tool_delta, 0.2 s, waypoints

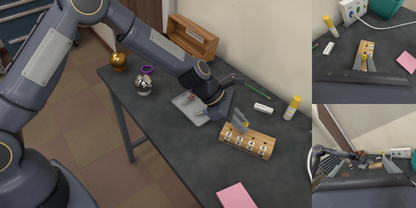R 186 302 61, 15 7 99, 91 37 -17, 110. L 224 557 414, 67 69 -28, -38 0 -92, 15. Camera 632, -4 73 68, 100 6 0

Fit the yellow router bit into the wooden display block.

R500500500500500500500 L496500503500500500485
